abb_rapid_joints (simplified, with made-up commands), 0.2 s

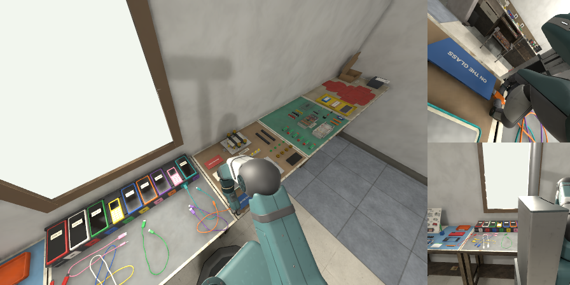R joints -69 59 95 64 169, 204 353 -6, -11 1 -99, -22 -98 2, 3, tips 18 36 105, 20 63 105, 6 43 67. Torso joints 698. Base. Head 52 50. Camera -14 232 826, 40 51 -76, 79 -62 0
MoveAbsJ [-69.0,59.3,94.8,64.4,169.4], v10, fine, tool0;
g_MoveTo 2.6;
Set_thumb [18.0,35.6,104.5];
Set_index [19.6,63.0,105.3];
Set_middle [6.1,43.3,67.5];
Set_torso [698.0];
Set_base [0.0,0.0,0.0];
Set_head [52.0,50.0];

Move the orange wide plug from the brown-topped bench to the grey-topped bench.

MoveAbsJ [-69.0,59.2,94.8,64.5,169.4], v10, fine, tool0;
g_MoveTo 0.0;
Set_thumb [19.5,49.8,96.5];
Set_index [21.1,46.3,98.4];
Set_middle [6.1,43.3,64.5];
Set_base [0.1,0.0,0.0];
